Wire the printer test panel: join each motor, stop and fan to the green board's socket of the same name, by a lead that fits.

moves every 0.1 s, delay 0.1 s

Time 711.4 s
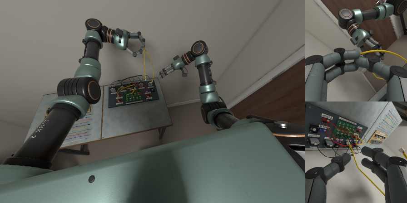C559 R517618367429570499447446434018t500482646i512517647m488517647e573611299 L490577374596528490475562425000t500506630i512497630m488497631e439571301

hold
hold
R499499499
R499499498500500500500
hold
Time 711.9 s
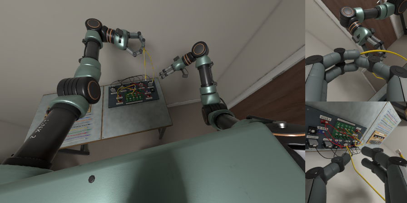C559 R517618366429570499448446434018t500482646i512517647m488517647e574612297 L490577374596528490475562425000t500506630i512497630m488497631e439571300

hold
hold
R491511503501499499500t500499500i500501500m500501500
R482523507502498499500
R476530507503497499500
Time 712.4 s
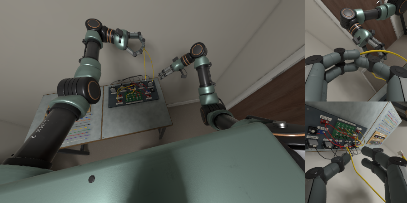C559 R515621367429571499448446434019t500482646i512517647m488517647e572612297 L490577375596528490475562425000t500506630i512497630m488497631e439571301

R476528507503497498500
R480520506502498498500
R484512506501499499500
R489505507501499499500
R491501509
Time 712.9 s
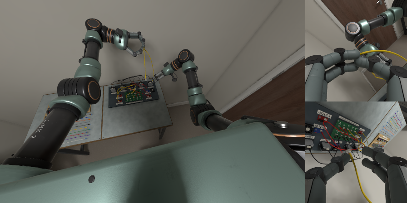C559 R505632371431572498450449430020t500481646i512518647m488518647e561614297 L491577374596528490475562425000t500506630i512497630m488497631e439571301

R490499509
R490498508
R494498505
hold
hold
